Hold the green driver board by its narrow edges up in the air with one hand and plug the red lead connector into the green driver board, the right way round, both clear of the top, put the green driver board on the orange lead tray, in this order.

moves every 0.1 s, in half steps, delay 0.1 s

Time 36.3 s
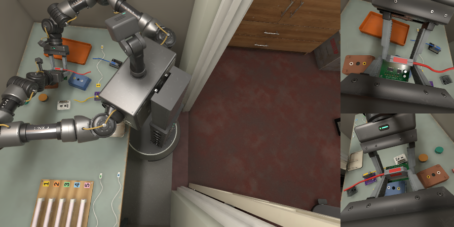C572 R367745393493569428400499508054e434681466 L368750393509573568599498489074e355677287

R501520498504502493500
R499520497502504482500
R501520498502504482500
hold
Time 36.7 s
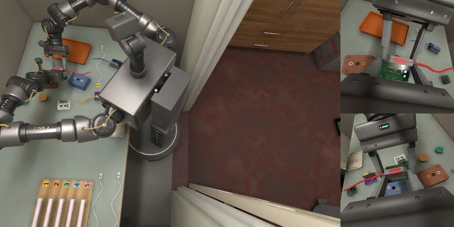C572 R367745392497569428401505509054e433681464 L368750392510573568599497489075e355677287

R503518499505500503500
R506518499505498510500
R504518498505498510500
hold
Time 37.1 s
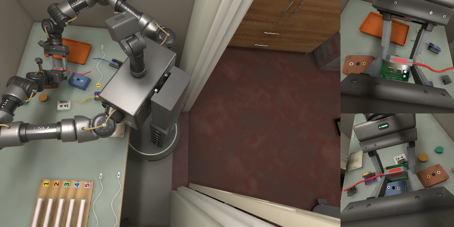C572 R367745393494570428400500509054e434681466 L368750393509573568599499489074e355677287

R501518498503500495500
R501518498502502489500
hold
hold
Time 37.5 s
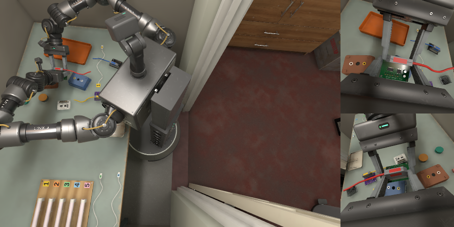C572 R367745393496569428400503509054e433681465 L368750393510573568599497489074e355677287

R503516499504502498500
R503518499504500500500
hold
hold
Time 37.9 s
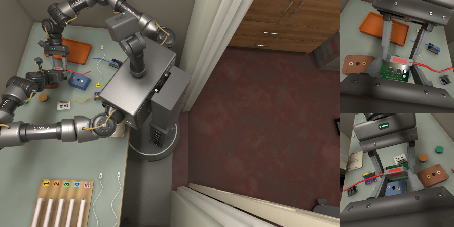C572 R367745393495569428400502509054e433681465 L368750393509573568599498489074e355677287

hold
R503510499
R503502499
R501494498
R502492497
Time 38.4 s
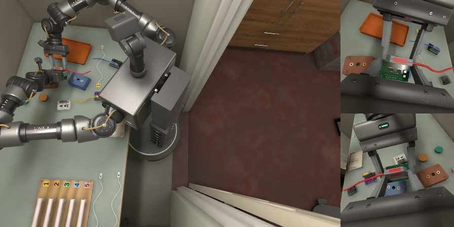C572 R367744393495570429400502509054e433680465 L368748393509572569599498489074e355677286

R500490496
R500488496
R500490496
L501506498497500501500
